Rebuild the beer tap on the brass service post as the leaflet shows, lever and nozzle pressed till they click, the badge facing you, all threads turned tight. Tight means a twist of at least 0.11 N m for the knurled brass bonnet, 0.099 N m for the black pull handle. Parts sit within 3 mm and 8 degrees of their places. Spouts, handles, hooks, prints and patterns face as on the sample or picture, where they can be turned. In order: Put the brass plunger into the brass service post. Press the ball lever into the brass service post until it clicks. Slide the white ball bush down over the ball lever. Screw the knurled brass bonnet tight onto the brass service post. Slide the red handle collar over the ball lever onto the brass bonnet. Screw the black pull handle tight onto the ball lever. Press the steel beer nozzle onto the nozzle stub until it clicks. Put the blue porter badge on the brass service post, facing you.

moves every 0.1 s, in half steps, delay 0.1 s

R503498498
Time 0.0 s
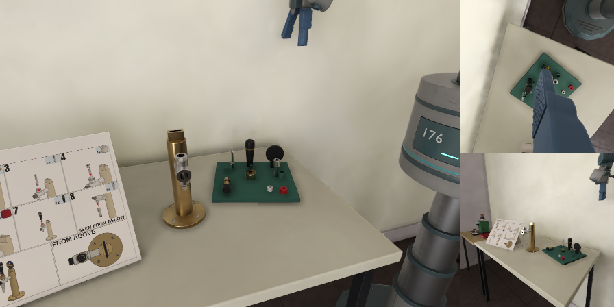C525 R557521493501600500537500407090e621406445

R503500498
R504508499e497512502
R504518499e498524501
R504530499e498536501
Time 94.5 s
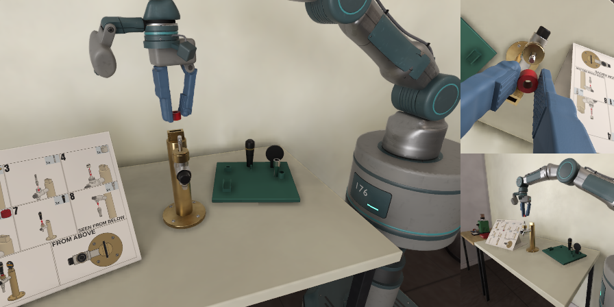C525 R464549385501600500415501448020e555492414

hold
hold
R503498500
hold
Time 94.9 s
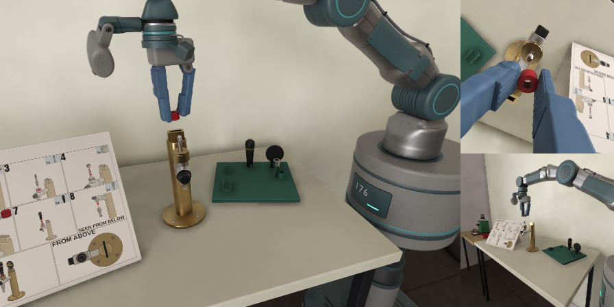C525 R464549385500600500415500448020e555492414

R506510498498500501500
R512530493497500505500
R514540492495500507500
R512534493497500505500
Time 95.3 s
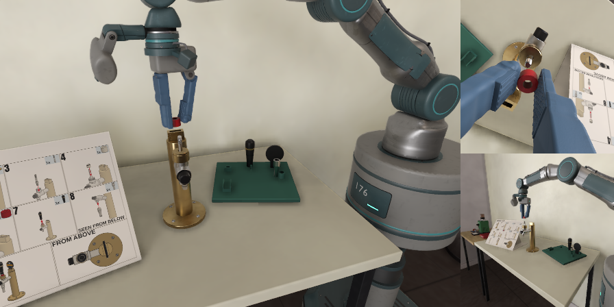C525 R466554384498600498415497448020e558487414

R508526497497500502500
R504518499
R503510500
hold
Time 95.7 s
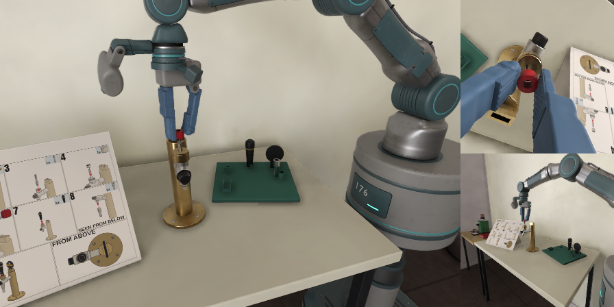C525 R466559383497600497415496448020e559486415

hold
hold
R503510500
R503524500
R503530500502500499500
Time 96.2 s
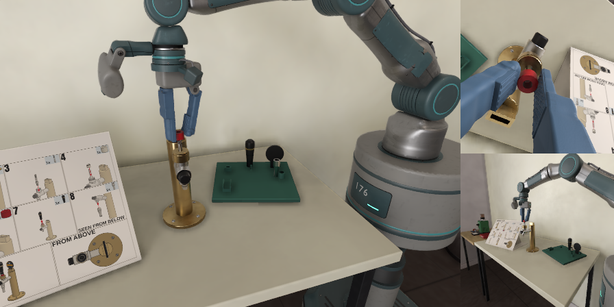C525 R466561383497600497415496448020e559487414

R503524500
R503518500
R503510500
hold
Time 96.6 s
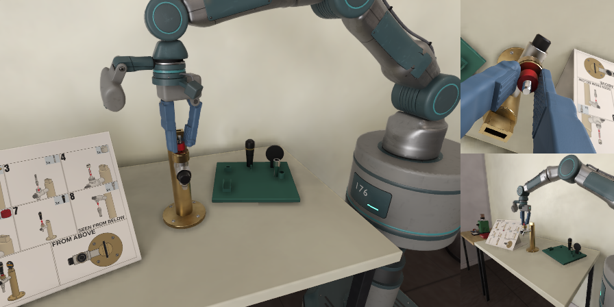C525 R466566383498600498415497448020e558488414

hold
R503498500500500500511
hold
hold
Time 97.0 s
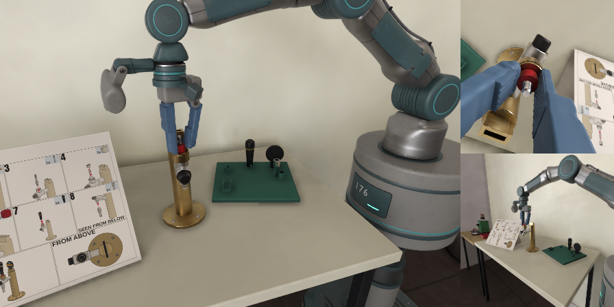C525 R466566383498600498415497448030e558488414

hold
hold
R500498500
R499498498
hold
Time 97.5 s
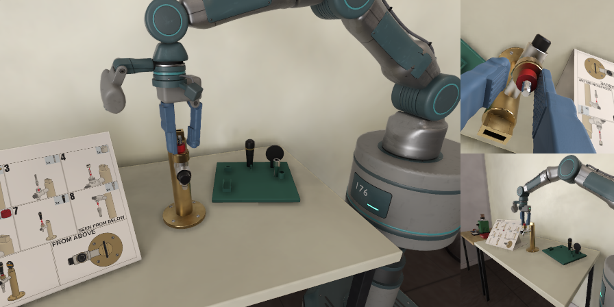C525 R466566383498600498415497448032e557488414

hold
hold
R503480500
R501460502500500500514
R502438509
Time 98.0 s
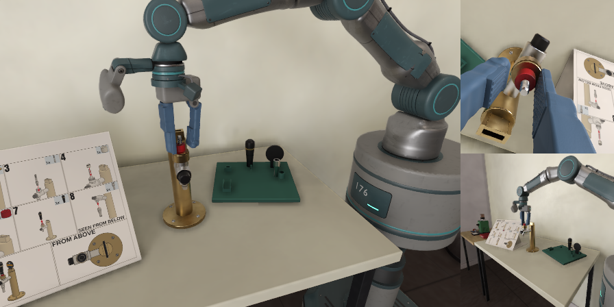C525 R466564383498600498415497448032e558488414

R505434522500496500500
R526464551500480500500
R548506579500462500500
R561532599500452500500
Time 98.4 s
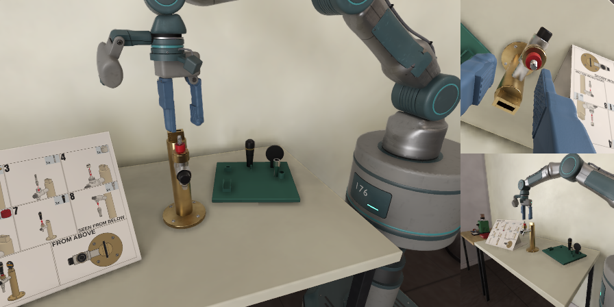C525 R468556390498600498420497440046e563480419

R565538604503448500500
R567542603503448500500
R567542603502450499500
R567542603502450499500
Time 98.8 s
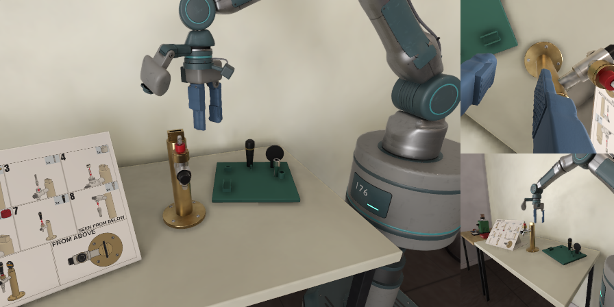C525 R482564412499600497448497414046e573469430

R567542603503450500500
R567542603503450500500
R567542603504450499500
R567542603504448499500
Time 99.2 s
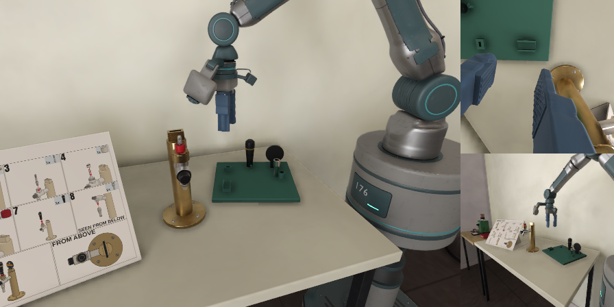C525 R496574434499600497482497402046e581464438

R565542601503450500500
R564540600503452500500
R559538594503454500500
R551538577503460500500
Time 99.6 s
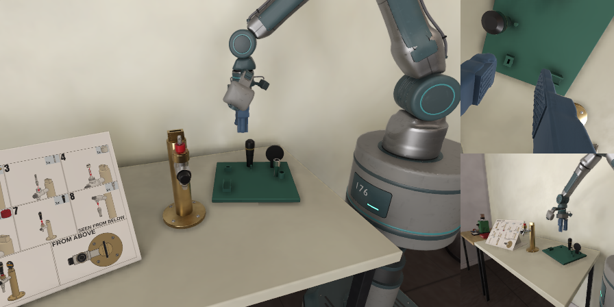C525 R509583455500600498519498402046e585461447

R538538557503468500500
R523538533504482499500
R511534514
R504520502
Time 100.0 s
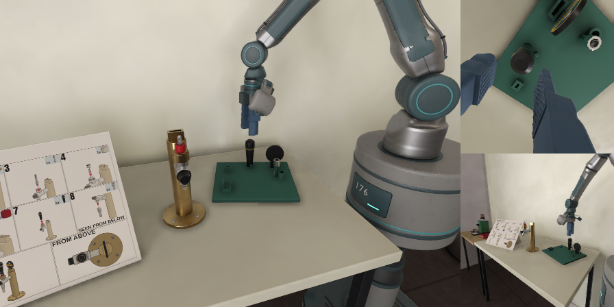C525 R516592466500600499537499407046e583463450

hold
hold
hold
hold
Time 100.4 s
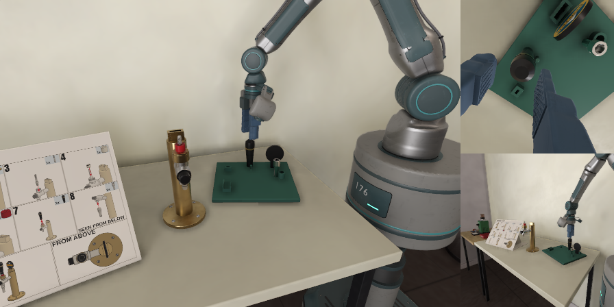C525 R516593466500600500537500407046e583463450

hold
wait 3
R500518497
R500536497
R502544499
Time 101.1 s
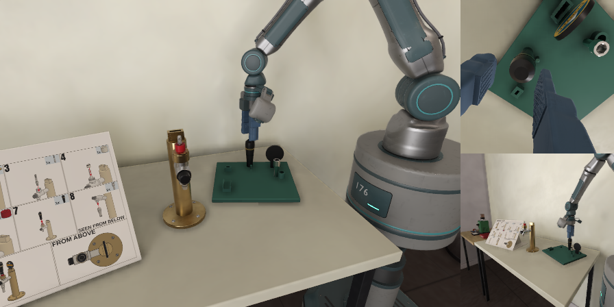C525 R515597465500600500537500407046e580465451

R503538500
R503532500
R501524502
hold
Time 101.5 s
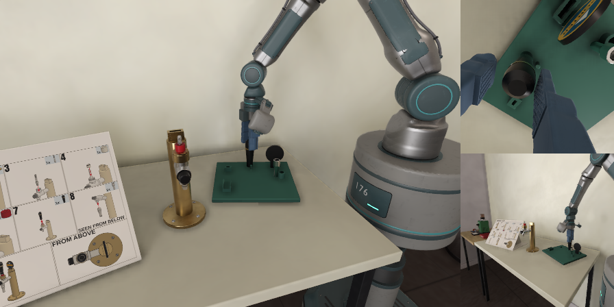C525 R515605466500600500537500407046e576468452

R502500499
R503496498
hold
R502498499500500500481
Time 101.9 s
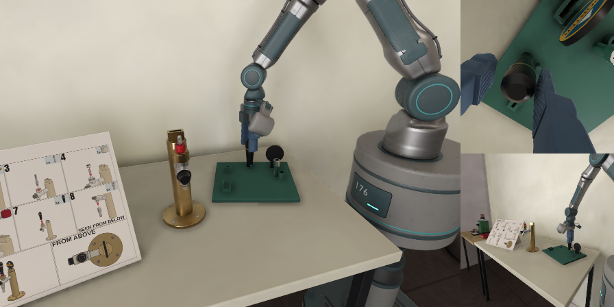C525 R515605466500600500537500407046e575468452

R501498502
hold
R501498502
hold
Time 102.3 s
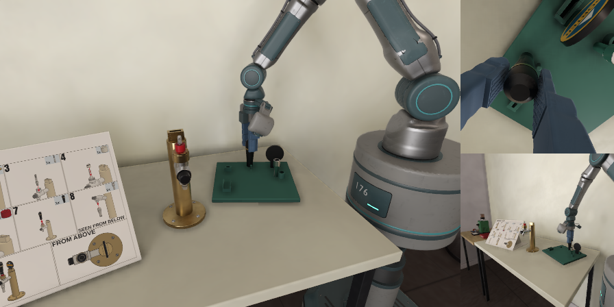C525 R515606466500600500537500407032e575468452

R503498500500500500493
hold
hold
hold
R502474496
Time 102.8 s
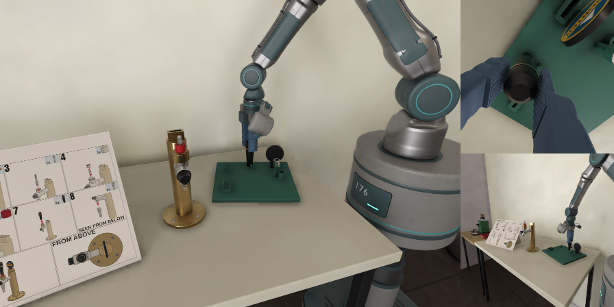C525 R515606466500600499537499407032e575468453

R497452490500498500500
R488438476501480502500
R482440461500460500500
R472438443500442500500
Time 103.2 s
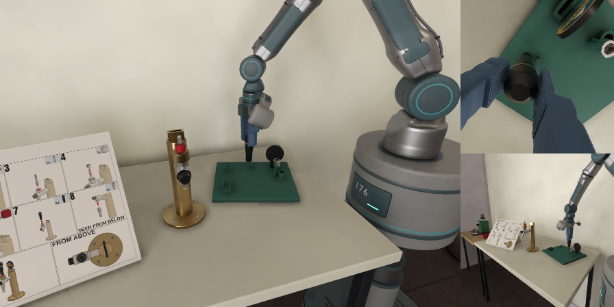C525 R513596463500600500546500411032e580464449

R463434427500432500500
R459432420500426500504
R460434417498424501500
R459434420498424501500
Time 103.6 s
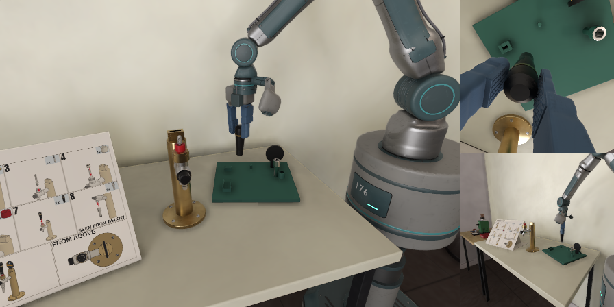C525 R505583448501600500583500444032e582463442

R459432420498424501500
R458432418500424500500
R458434418500424500500
R459434420500424500500
